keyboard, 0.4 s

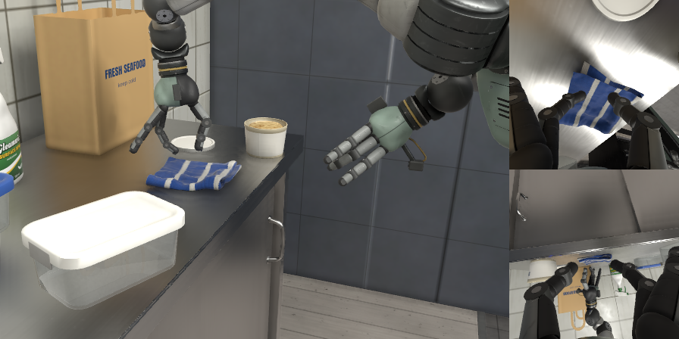R 169 352 1019, -76 63 15, -26 -9 -96, 50, tips 0 -34 145, 23 103 129, 0 33 147, -23 103 129. L -137 373 1146, 14 98 -11, 98 -12 18, 33, tips 0 30 146, 23 -103 129, 0 -20 147, -23 -103 129. Camera 423, 1 35 94, 100 -3 0

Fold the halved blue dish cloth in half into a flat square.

L> a7 f1 w4 k2 q12 j1 x10 thumb 0 -3 -1 ring 0 1 1
